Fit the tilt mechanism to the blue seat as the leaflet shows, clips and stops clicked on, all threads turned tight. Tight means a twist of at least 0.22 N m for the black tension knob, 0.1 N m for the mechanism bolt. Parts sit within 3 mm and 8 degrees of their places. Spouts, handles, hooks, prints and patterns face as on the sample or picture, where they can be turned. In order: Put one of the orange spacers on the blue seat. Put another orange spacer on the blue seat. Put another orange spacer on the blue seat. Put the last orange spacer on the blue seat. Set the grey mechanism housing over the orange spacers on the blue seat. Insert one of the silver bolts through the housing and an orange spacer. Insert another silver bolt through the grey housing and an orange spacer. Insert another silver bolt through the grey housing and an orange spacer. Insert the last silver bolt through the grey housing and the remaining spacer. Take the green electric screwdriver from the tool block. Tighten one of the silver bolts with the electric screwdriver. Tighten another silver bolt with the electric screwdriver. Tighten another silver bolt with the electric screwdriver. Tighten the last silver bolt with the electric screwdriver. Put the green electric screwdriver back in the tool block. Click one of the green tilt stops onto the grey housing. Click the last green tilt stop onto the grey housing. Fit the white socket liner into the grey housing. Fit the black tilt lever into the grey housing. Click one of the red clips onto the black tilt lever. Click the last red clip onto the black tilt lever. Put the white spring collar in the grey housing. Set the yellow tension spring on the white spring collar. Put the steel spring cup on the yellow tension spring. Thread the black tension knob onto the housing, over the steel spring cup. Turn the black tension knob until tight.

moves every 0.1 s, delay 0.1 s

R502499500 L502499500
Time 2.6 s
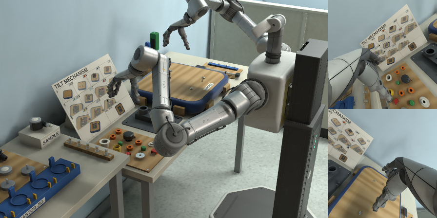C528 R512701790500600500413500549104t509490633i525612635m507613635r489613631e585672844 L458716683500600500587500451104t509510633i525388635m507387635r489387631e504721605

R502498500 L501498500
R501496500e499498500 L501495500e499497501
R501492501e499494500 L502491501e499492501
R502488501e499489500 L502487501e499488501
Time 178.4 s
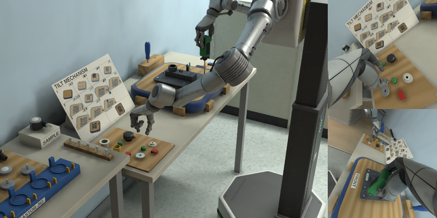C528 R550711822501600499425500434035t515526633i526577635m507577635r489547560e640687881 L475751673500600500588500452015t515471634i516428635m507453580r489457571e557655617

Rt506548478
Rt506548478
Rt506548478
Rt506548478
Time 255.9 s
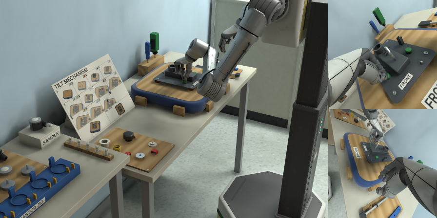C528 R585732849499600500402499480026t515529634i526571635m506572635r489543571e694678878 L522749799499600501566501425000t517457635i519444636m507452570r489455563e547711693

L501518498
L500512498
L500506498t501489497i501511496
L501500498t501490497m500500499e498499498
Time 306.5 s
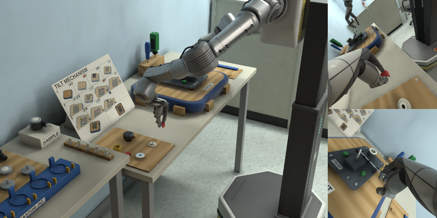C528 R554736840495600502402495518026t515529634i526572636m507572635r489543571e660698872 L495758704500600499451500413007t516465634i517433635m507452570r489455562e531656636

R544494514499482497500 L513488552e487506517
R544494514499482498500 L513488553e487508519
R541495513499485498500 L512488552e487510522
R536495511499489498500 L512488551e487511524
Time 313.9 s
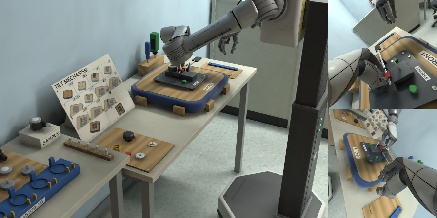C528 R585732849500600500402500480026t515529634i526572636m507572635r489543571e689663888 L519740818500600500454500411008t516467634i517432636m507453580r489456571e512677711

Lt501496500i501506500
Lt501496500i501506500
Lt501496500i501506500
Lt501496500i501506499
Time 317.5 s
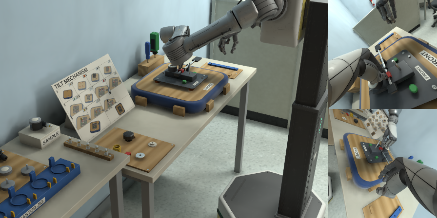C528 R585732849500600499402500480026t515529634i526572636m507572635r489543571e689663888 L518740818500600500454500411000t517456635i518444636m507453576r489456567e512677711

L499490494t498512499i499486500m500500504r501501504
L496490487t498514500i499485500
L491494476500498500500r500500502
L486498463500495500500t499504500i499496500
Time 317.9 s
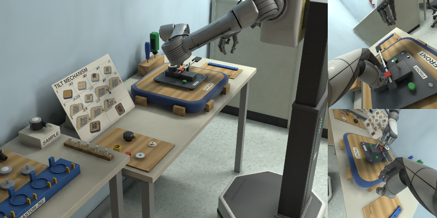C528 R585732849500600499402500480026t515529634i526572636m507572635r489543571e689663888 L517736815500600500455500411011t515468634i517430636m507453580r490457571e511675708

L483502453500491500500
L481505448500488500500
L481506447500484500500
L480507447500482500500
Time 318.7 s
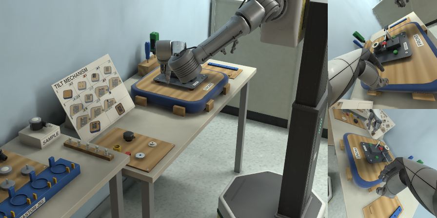C528 R585732849500600499402500480026t515529634i526572636m507572635r489543571e689663888 L501740773500600500497500400014t515470634i516428636m507453580r489457571e519675666

L480507447500481500500
L480507447500480500500
L480507447500480500500
L481507448499481500500
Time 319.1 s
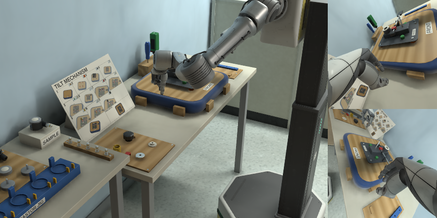C528 R585732849500600499402500480026t515529634i526572636m507572635r489543571e689663888 L492743750500600500526500403014t515470634i516428636m507453580r489457571e529673648

L481506448499481501500
L480506448500480501500
L480507447500480500500
L481507447499480500500
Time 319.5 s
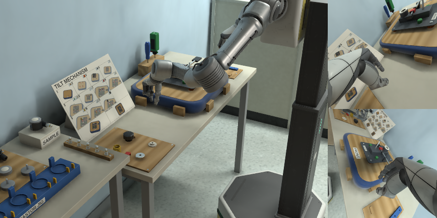C528 R585732849500600499402500480026t515529634i526572636m507572635r489543571e689663888 L484746727501600501553500415014t515470634i516428636m507453580r489457571e540671635

L481506448499481501500
L480507448499481501500
L480507448500480501500
L481507448500480501500
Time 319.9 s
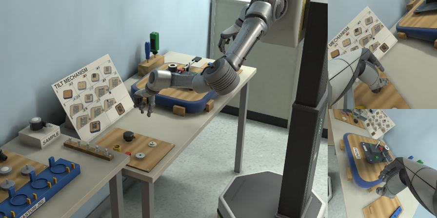C528 R585732849500600500402500480026t515529634i526572636m507572635r489543571e689663888 L475749705500600500575500433014t515470634i516428636m507453580r489457571e549669628

L481506448499480500500
L481506448499481500500
L481507448499482500500
L481508448499485501500
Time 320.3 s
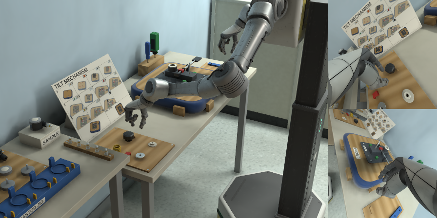C528 R585732849500600500402500480026t515529634i526572636m507572635r489543571e689663888 L467752682501600500590500457014t515470634i516428636m507453580r489457571e556670624

L482508453500489501500
L485509460500493500500
L489510472499496500500
L494511484
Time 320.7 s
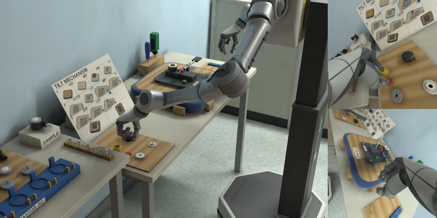C528 R585732849500600500402500480026t515529634i526572636m507572635r489543571e689663888 L460756663501600501596500471014t515470634i516428636m507453580r489457571e558669623

L498511494
L501511499
L502508501
hold
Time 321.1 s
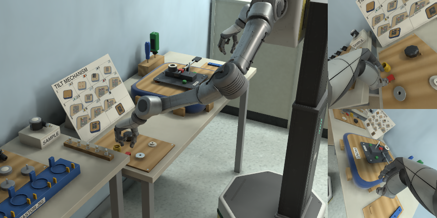C528 R584732849500600500402500480026t515529634i526572636m507572635r489543571e689663888 L459761660500600500596500472014t515470634i516428636m507453580r489457571e557672625

L501500500
L501499500
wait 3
L501499501
L501499502
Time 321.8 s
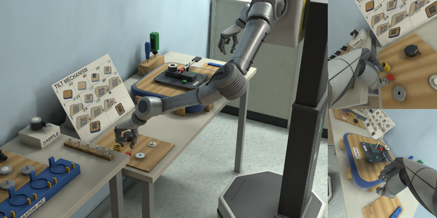C528 R585732849500600500402500480026t515529634i526572636m507572635r489543571e689663888 L459761660500600500596500472014t515470634i516428636m507453580r489457571e557673625

hold
hold
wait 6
L501498500500498500500t500503500i500496500
L501497500500495500500
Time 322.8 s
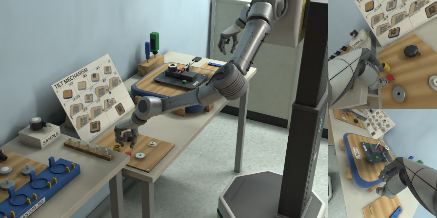C528 R585732849500600500402500480026t515529634i526572636m507572635r489543571e689663888 L459761661500600500596500472014t515470634i516428636m507453580r489457571e557673625

L502497500500491500500t500503500
L501497500500488501500
L501497500500485501500e509518507
L501497500500482500500i500499500
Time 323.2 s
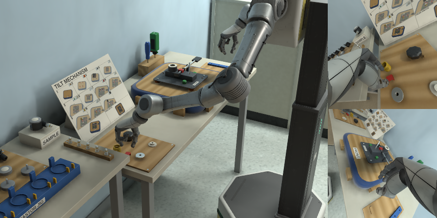C528 R585732849500600500402500480026t515529634i526572636m507572635r489543571e689663888 L459761661500600500599500483019t515474634i516425636m507453580r489457571e560678626

L501497500500481500500
L501497500500481500500
L501497499499481500500
L501497500499480500500
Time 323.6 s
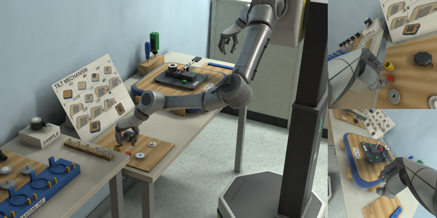C528 R585732849500600500402500480026t515529634i526572636m507572635r489543571e689663888 L459760661500600501599500511019t515474634i516424636m507453580r489457571e563686631

L501497501499480500500
L501498501500481500500
L501498500500481500500
L501497500499481500500
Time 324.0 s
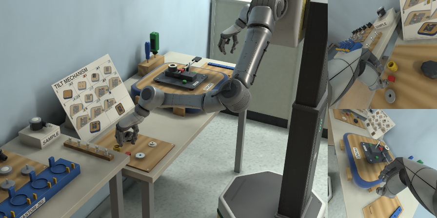C528 R585732849500600500402500480026t515529634i526572636m507572635r489543571e689663888 L459759661500600500592499539019t515474634i516424636m507453580r489457571e564693637

L501497500499481500500
L501497500499481500500e491510517
L501497500499481500500
L500498500500481500500
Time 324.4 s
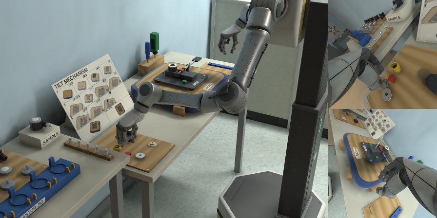C528 R585732849500600500402500480026t515529634i526572636m507572635r489543571e689663888 L459758660500600500577500563019t515474634i516424636m507453580r489457571e562698644

L500498500500480500500
L501497500500480500500
L501498500499481500500
L501499500499482499500
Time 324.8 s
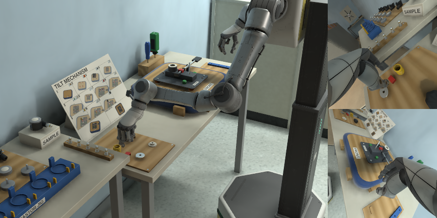C528 R585732849500600500402500480026t515529634i526572636m507572635r489543571e689663888 L459757661500600501556500583019t515474634i516424636m507453580r489457571e558703653

L501500501500484500500
L501501500500486500500e489501513
L501502499499490500500
L500504499499495500500
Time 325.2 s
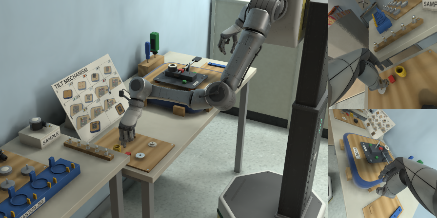C528 R585732849500600500402500480026t515529634i526572636m507572635r489543571e689663888 L459758661500600501534500594019t515474634i516424636m507453580r489457571e553704660

L501508500
L501509500
L501506500
L501502500
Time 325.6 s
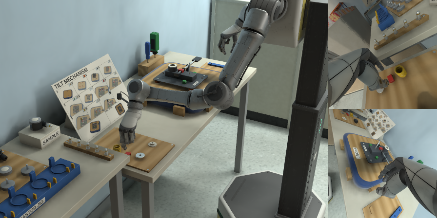C528 R585732849500600500402500480026t515529634i526572636m507572635r489543571e689663888 L459761660500600500529500596019t515474634i516424636m507453580r489457571e552705662

hold
hold
hold
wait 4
L500504500500499500500
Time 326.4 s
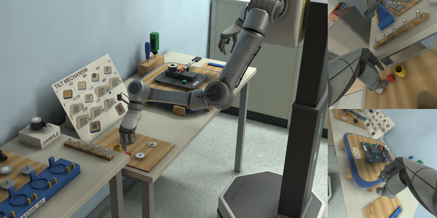C528 R585732849500600500402500480026t515529634i526572636m507572635r489543571e689663888 L459761661500600500529500596019t515474634i516424636m507453580r489457571e552705662

L500510500
L500517500500499500500
L500521500
L501517500
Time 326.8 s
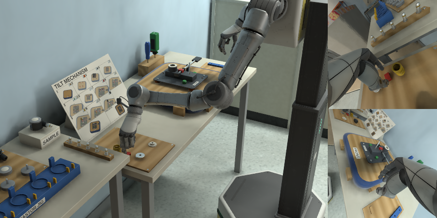C528 R585732849500600500402500480026t515529634i526572636m507572635r489543571e689663888 L458767661500600500528500596019t515474634i516424636m507453580r489457571e552706664

L501510499
L501504499
hold
hold
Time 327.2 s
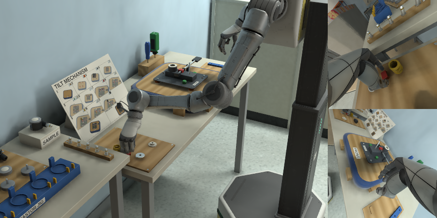C528 R585732849500600500402500480026t515529634i526572636m507572635r489543571e689663888 L458771661500600500528500596019t515474634i516424636m507453580r489457571e551706666

Lt500499500i499502500
Lt501496500i500505500
Li500505500
Lt500496500i500506500
Lt500497500i500506500
Lt500497501i500506500
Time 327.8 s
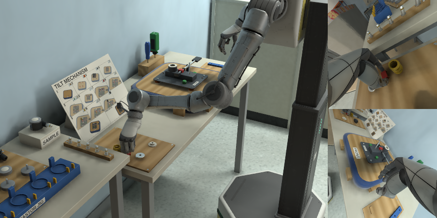C528 R585732849500600500402500480026t515529634i526572636m507572635r489543571e689663888 L458771661500600500528500596013t515470634i516429636m507453580r489457571e552706666

Lt500498500i500504499
Lt500493498i501508497m500500498r500500498
Lt501490496i502510496m500500496r500500497
L501496500t501490497r500500497
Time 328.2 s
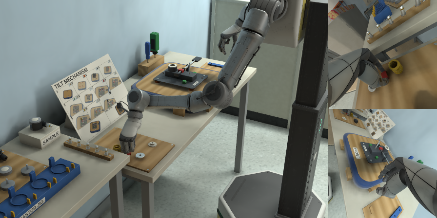C528 R585732849500600500402500480026t515529634i526572636m507572635r489543571e689663888 L458771661500600500528500596011t515470635i516432636m507452580r489457571e552706666

L501492500t501488497i501510497m500500497r500500497
L502489502t501488498i501510498m500500497r500500497
L504488506t501489498m500500497r500500497
L508486517
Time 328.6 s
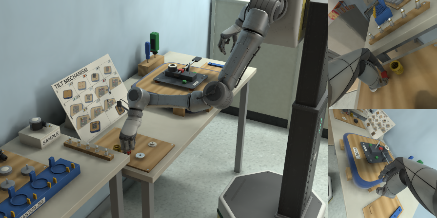C528 R585732849500600500402500480026t515529634i526572636m507572635r489543571e689663888 L459769661500600500528500596010t515469634i516432635m507452575r489456566e552706665

L512485529500502500500t501490497i502511497m500500497r500499497e505505504
L517484541500506500500e508507505
L520484547500509499500t501489498m500500497r500499497e510508507
L522485550501512499500t501489498m500500497r500499498e511509508
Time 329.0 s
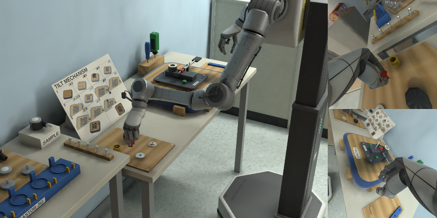C528 R585732849500600500402500480026t515529634i526572636m507572635r489543571e689664888 L463763672499600500532501595010t515469634i517432636m507452571r489456563e555709666

L522486551501514500500e510508508
L522486551500516500500t501490497m500499498r500498499e508506508
L522486551500517499500e506505508
L521486551500517499500e503505509
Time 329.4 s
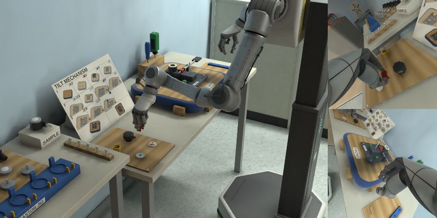C528 R585732849500600500402500480026t515529634i526572636m507572635r489543571e689663888 L472757694499600500550501587011t515469634i517432636m507452568r489454561e560712669

L522487551501517499500e501505510
L522486551501517499500e500504512
L522486551501517500500e498503514
L521486551500517500500e496503516
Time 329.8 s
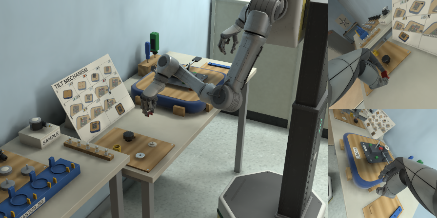C528 R585732849500600500402500480026t515529634i526572636m507572635r489543571e689663888 L481751716500600500570500572011t515469634i517432636m507451568r489453560e561714673

L521486550500517499500e495503518
L521486550501517499500e494502519
L521485551501517500500e493501520
L522486550501517500500e492501522
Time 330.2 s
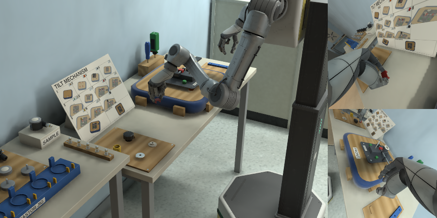C528 R585732849500600500402500480026t515529634i526572636m507572635r489543571e689663888 L490745738500600499585500552011t515469634i517432636m507451568r489453560e559715680

L521486550501517499500e491500524
L521486550500517499500e490500526
L521485550500517500500e490499528
L521486550501517500500e491498529
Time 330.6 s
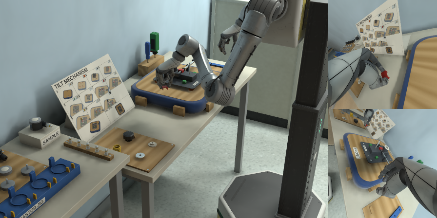C528 R585732849500600500402500480026t515529634i526572636m507572635r489543571e689663888 L498739760500600499596500529011t515469634i517432636m507451568r489453560e556715691

L521485550501517499500e491496530
L522485549501517499500e490495531
L522485549501517499500e491494532
L521486549501517500500e491493533
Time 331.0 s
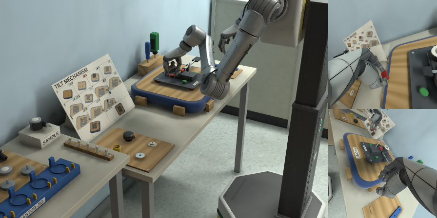C528 R585732849500600500402500480026t515529634i526572636m507572635r489543571e689663888 L507733783500600499600500504011t515469634i517432636m507451568r489453560e551714704

L521486549501517500500e492492534
L521486549501517500500e492490535
L521485549501517499500e493488535
L521487550501516499500e495487536
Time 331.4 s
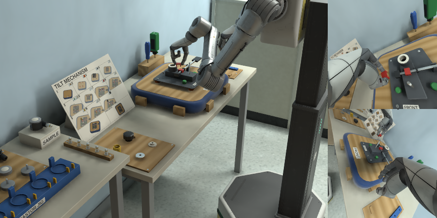C528 R585732849500600500402500480026t515529634i526572636m507572635r489543571e689664888 L516727804499600499598500479011t515469634i517432636m507451568r489453560e548711718

L521491550501515500500e497487536
L521501548501513500500e501489533
L519511544501510500500e505492529
L514522533501507500500e508496519
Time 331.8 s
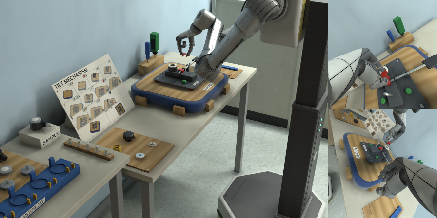C528 R585732849500600500402500480026t515529634i526572636m507572635r489543571e689664888 L525724826500600499591500458011t515469634i517432636m507451568r489453560e547705733

L509529520501504499500e508501508
R500499498 L504527508
L501520501
L500515498
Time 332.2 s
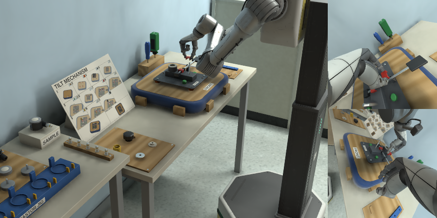C528 R585732849500600500402500480026t515529634i526572636m507572635r489543571e689664888 L529736837500600499588499452011t515469634i517432636m507451568r489453560e550705738

L500512498501500500500
L500507498
hold
hold
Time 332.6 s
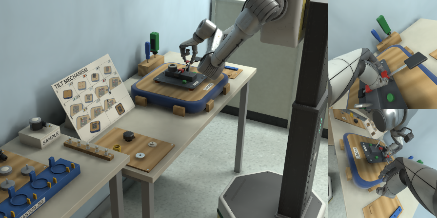C528 R585732849500600500402500480026t515529634i526572636m507572635r489543571e689664888 L529740837500600500588499452011t515469634i517432636m507451568r489453560e551706737

hold
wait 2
L500499497
hold
hold
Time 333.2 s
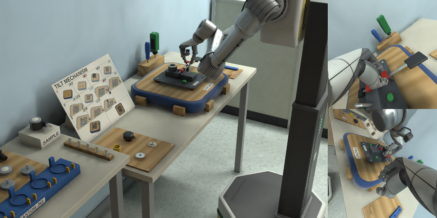C528 R585732849500600499402500480026t515529634i526572636m507572635r489543571e689664888 L529740837500600500588500452011t515469634i517432636m507451568r489453560e551706737

L500499499
Lt503489497
hold
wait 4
L500500498500498500500
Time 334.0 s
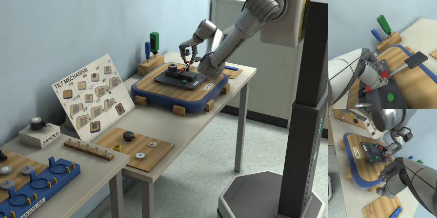C528 R585732849500600500402500480026t515529634i526572636m507572635r489543571e689664888 L529740837500600500588500452011t515468634i517432636m507451568r489453560e551706737

L499500498500497500500
L499501499
L500502499500499501500
L500502498
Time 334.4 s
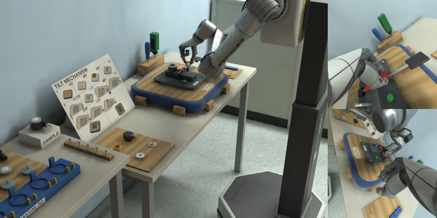C528 R585732849500600499402500480026t515529634i526572636m507572635r489543571e689664888 L529741837500600500589499454011t515468634i517432636m507451568r489453560e551706737

L500503498
L500504498
L501505499
hold
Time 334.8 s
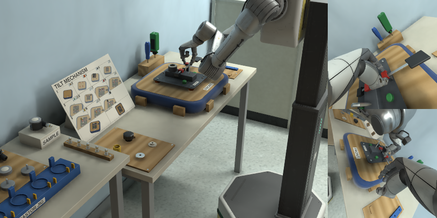C528 R585732849500600500402500480026t515529634i526572636m507572635r489543571e689664888 L529743837500600499589500455011t515468634i517432636m507451568r489453560e552707737

hold
L500499498t503490498
hold
Lt502492499i500508498
